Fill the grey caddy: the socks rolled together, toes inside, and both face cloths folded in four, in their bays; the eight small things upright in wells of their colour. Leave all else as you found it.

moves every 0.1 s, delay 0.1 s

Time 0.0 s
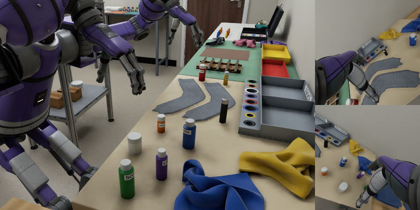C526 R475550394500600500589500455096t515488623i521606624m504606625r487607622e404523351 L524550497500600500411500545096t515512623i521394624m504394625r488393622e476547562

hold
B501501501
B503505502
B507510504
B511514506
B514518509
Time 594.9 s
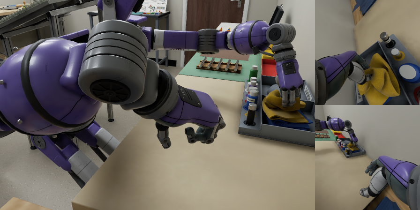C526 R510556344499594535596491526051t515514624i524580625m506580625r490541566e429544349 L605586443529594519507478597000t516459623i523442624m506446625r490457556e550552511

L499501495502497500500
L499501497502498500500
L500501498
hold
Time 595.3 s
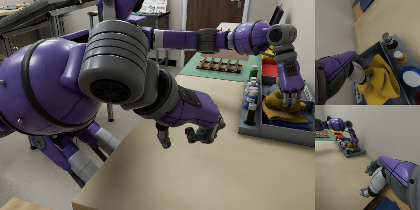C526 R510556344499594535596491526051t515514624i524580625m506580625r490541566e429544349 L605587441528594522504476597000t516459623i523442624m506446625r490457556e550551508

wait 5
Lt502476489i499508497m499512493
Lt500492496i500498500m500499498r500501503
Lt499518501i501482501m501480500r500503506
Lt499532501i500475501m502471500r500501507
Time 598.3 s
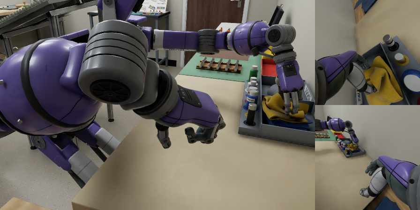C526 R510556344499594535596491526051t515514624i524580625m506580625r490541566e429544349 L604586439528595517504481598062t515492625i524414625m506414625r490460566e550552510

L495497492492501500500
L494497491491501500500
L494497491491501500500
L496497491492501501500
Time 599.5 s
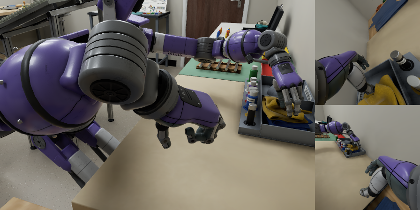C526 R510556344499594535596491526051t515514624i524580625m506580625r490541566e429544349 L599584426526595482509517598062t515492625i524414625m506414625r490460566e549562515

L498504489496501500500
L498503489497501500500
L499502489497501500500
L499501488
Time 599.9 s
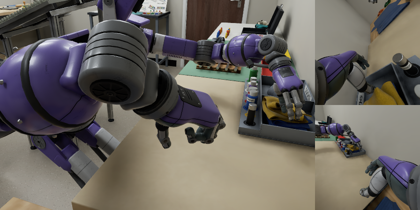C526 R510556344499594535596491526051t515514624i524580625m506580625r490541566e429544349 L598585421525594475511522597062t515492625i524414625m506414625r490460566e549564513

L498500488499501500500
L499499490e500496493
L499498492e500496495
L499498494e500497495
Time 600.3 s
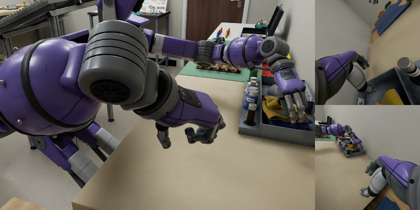C526 R510556344499594535596491526051t515514624i524580625m506580625r490541566e429544349 L597585416525593474512524596062t515492625i524414625m506414625r490460566e548564509

L500499496500501500500e499498497
L500500498
hold
hold
hold
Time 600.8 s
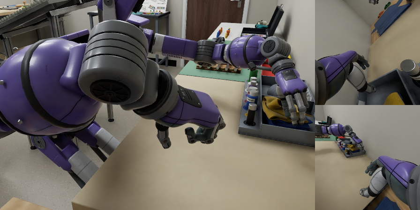C526 R510556344499594535596491526051t515514624i524580625m506580625r490541566e429544349 L597584415525593473513524596062t515492625i524414625m506414625r490460566e548563507

hold
L500496501
L499492502
L498486503501500500500
L498482504
L499478507502500500500
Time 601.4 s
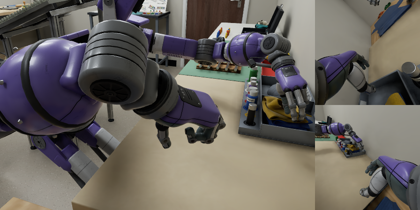C526 R510556344499594535596491526051t515514624i524580625m506580625r490541566e429544349 L597581415524593474513523596062t515492625i524414625m506414625r490460566e549561507

L499477511503500500500
L499477515504500500500
L500480518504500500500
L501483520504500500500
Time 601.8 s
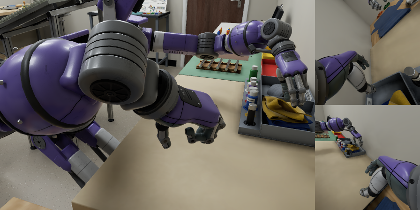C526 R510556344499594535596491526051t515514624i524580625m506580625r490541566e429544349 L596571420525594478513519597062t515492625i524414625m506414625r490460566e550555509

L502485522505500500500
L502488519504500499500
L502491516503500499500
L501494511503500500500
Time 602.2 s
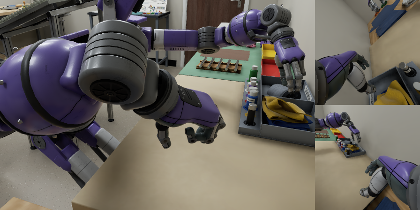C526 R510556344499594535596491526051t515514624i524580625m506580625r490541566e429544349 L597564430526595484513513598062t515492625i524414625m506414625r490460566e550550515

L501496507
L501498503
hold
hold
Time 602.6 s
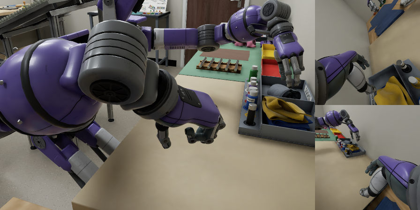C526 R510556344499594535596491526051t515514624i524580625m506580625r490541566e429544349 L597563433526596486513511599062t515492625i524414625m506414625r490460566e550549515

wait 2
L500501502t500495500i500505500m500505500
L501502503501500501500
L502504505502501502500t500495500i500505500m500505500
L502505507503501502500t500496500i500505500m500505500
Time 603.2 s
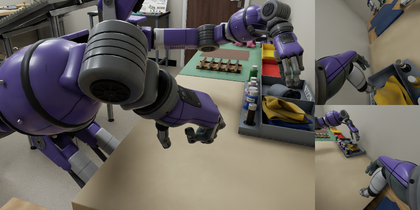C526 R510556344499594535596491526051t515514624i524580625m506580625r490541566e429544349 L597563434525596487513510599055t515489625i524418625m506418625r490460566e550549515

L502506509503501503500t500496500i500505500m500505500
L503507510503501504500t500496500i500505500m500505500
L503507510504501504500t500496500i500505500m500505500
L503507510504501503500t500496500i500505500m500505500
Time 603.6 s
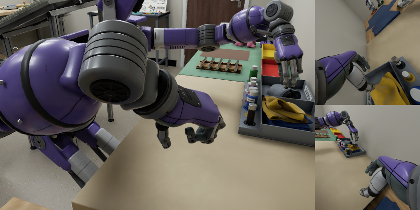C526 R510556344499594535596491526051t515514624i524580625m506580625r490541566e429544349 L598566438520597491514507599044t515484625i524424625m506424625r490460566e550549515

L503508509503502503500t500496500i500505500m500505500
L503509509503501503500t500495500i500505500m500505500
L502510507503501502500t500495500i500505500m500505500e500499501
L501512506502501502500t500495500i500505500m500505500e500501503
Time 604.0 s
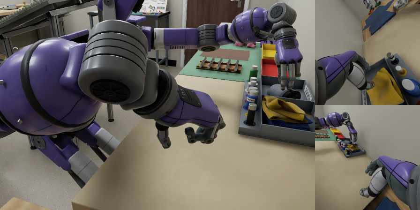C526 R510556344499594535596491526051t515514624i524580625m506580625r490541566e429544349 L600570442515599496516502599031t515478625i524431625m506432625r490460566e550549514

L501512505501500501500t499495500i500505500m500505500
L501513504501500500500t499495500i500505500m500505500
L500514503t500494500i500505500m500505500
L500514502t500494500i500505500m500505500
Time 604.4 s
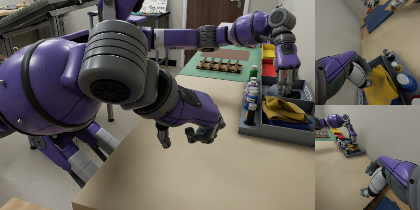C526 R510556344499594535596491526051t515514624i524580625m506580625r490541566e429544349 L600575444514599498517500599019t515472625i524438625m506438625r490460566e550552516

L500511501t500494500i500505500m500505500
L500509501t500494500i500505500m500505500
L500506501t500494500i500505500m500505500
L500504501t500494500i500506500m500505500
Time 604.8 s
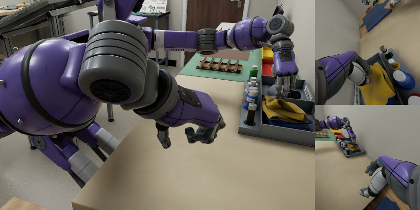C526 R510556344499594535596491526051t515514624i524580625m506580625r490541566e429544349 L600580445514599498517500599007t515465625i524443626m506443626r490460566e550554517

Lt500494500i500505500m500505500
Lt500496499i499503499m500502499
Lt501487495i498507497m500506497r500500499
Lt502478490i497511495m499511494r500500497
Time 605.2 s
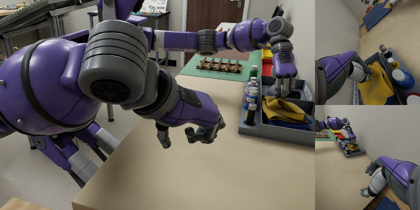C526 R510556344499594535596491526051t515514624i524580625m506580625r490541566e429544349 L600581445514599498517500599000t515459625i523449625m506449625r490460566e550554518

Lt501486495i498507498m499507497
Lt500496499i500503499m500502499r500500497
Lt501498500i500502500m501501500r500500497
Li500502499
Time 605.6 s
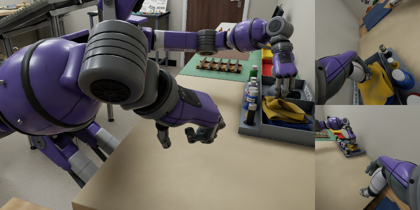C526 R510556344499594535596491526051t515514624i524580625m506580625r490541566e429544349 L600581445514599498517500599000t515457624i524450625m506450625r490460562e550554518

Li499502499r500499498
Lt500497499i499501499m500501499r500499500
Lt500497499i500499500m499500500r500500502
Lr500501503
hold
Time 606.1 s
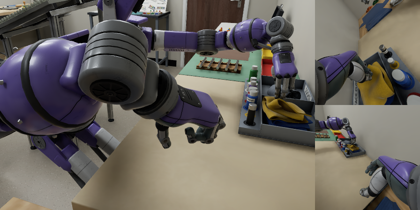C526 R510556344499594535596491526051t515514624i524580625m506580625r490541566e429544349 L600581445514599498517500599000t515459625i523451625m506450625r490459561e550554518

Lm500501499r500500502
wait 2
L500500499m500501500
L499501498t500496498r500500499
L498501497
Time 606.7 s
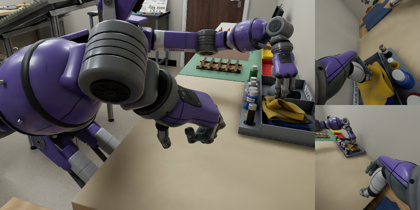C526 R510556344499594535596491526051t515514624i524580625m506580625r490541566e429544349 L600581445514599498517500599000t515459625i523451625m506450625r490459564e550554517

L497501495
L496502494t500495499m500502499
L495502494500500501500r500500499
L495502494t502485495i499505498m500507497
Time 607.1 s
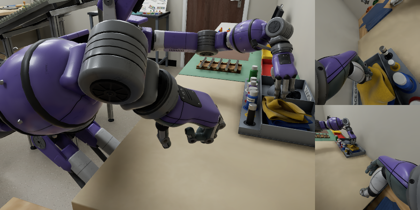C526 R510556344499594535596491526051t515514624i524580625m506580625r490541566e429544349 L598581443514599498517500599000t514459624i523452625m506450625r490459563e550555517

L495502493t503475489i497510496m499511494r500499498
L496503493t504471486i497512494m498513492r500500497
L496503493r500499497
L496503494t503473487r500499497
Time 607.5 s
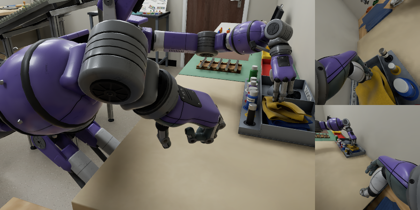C526 R510556344499594535596491526051t515514624i524580625m506580625r490541566e429544349 L597582440513599498517500599000t515456624i525453625m507451625r490459561e550556516

L496504495i494510496r500499497
L496505495t502474487
L496505495m497513493r500499498
L496505495
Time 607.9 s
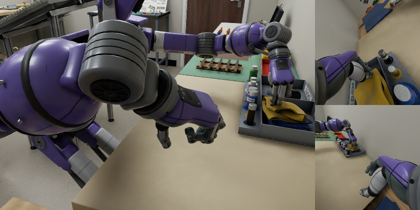C526 R510556344499594535596491526051t515514624i524580625m506580625r490541566e429544349 L594584437513599498517500599000t516454623i526452625m507451625r490458557e550557515

L496505494i494512495
L496505494
L497505495
L497505496
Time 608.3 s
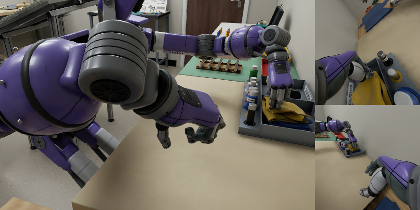C526 R510556344499594535596491526051t515514624i524580625m506580625r490541566e429544349 L593586435513599498517500599000t516454623i526454624m506452625r490457556e550558514

L498504497
L498503497
hold
hold
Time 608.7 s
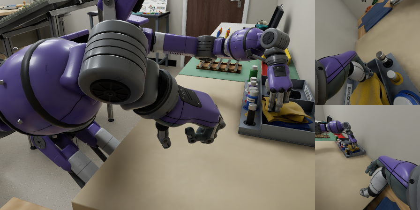C526 R510556344499594535596491526051t515514624i524580625m506580625r490541566e429544349 L592588434513599498517500599000t516454623i526454624m506452625r490457556e549560514

hold
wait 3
L500497499
L500494499
L499489498
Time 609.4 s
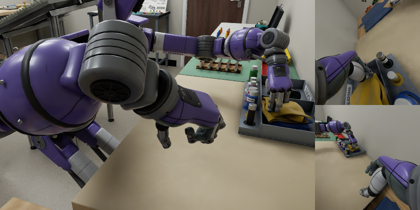C526 R510556344499594535596491526051t515514624i524580625m506580625r490541566e429544349 L592587433513599498517500599000t516454623i526454624m506452625r490457556e550559513

L499485498
L499481500499500499500e502487501
L500479501499499499500
L500477503498499499500
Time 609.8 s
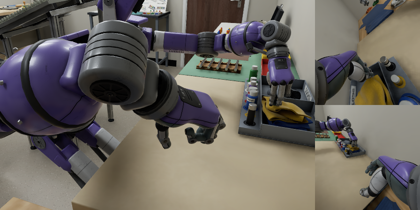C526 R510556344499594535596491526051t515514624i524580625m506580625r490541566e429544349 L592579433514599497516501599000t516454623i526454624m506452625r490457556e550554513

L499477502497499499500
L500478503497499499500t499503501i498496501m500498500r500501502
L500478503498499500500r500502505
L500481502498499500500t500501500r500502507
